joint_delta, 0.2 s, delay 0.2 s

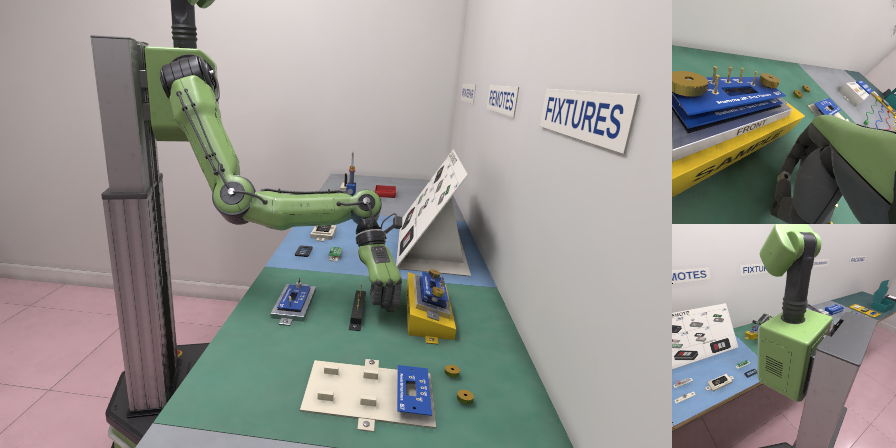R joints 18 38 73 -83 73, 484 -551 10, -1 -1 -100, 12 -99 1, 1, tips 17 34 106, 18 56 109, 7 43 70, -10 41 62. Torso joints 710. Base. Camera 202 -1354 475, 20 93 -31, 98 -19 4

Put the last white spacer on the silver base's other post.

R573522564324518499t500502499i500498498m500500500r500500500 B500500500
